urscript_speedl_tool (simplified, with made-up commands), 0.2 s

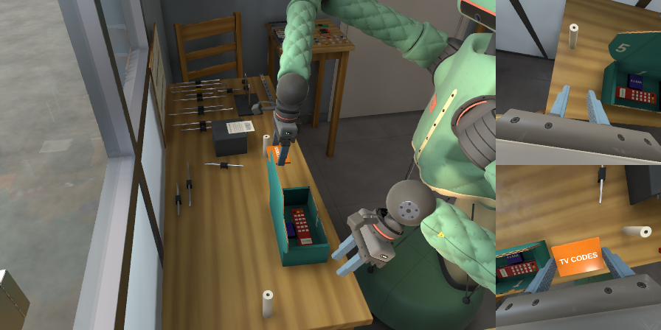R 78 698 906, -14 99 -1, -11 0 99, 84. L 190 701 508, -53 84 -4, -8 0 100, 32. Camera 1601, -1 64 77, 100 2 0

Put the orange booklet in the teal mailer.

right: speedl(in_tool([-0.105, -0.235, -0.001, 0.00, 0.00, 0.00]), a=5)
right: rq_move(71)
left: speedl(in_tool([0.000, 0.000, 0.000, 0.00, 0.00, 0.00]), a=5)
left: rq_move(180)
